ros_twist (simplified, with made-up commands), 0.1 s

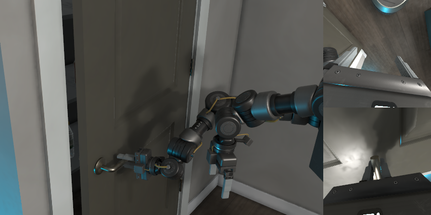R 798 -358 902, 83 -54 -10, -8 8 -99, 19. L 524 -51 1001, 0 0 -100, 0 100 0, 110. Camera 909 836 1685, -19 -89 -42, -98 18 5

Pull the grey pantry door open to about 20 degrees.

right_twist: {linear: {x: -0.064, y: 0.045, z: -0.001}, angular: {x: 0.00, y: -0.03, z: 0.11}}
right_gripper: {position: 0.000}
left_twist: {linear: {x: 0.000, y: 0.000, z: 0.000}, angular: {x: 0.00, y: 0.00, z: 0.00}}
left_gripper: {position: 0.110}
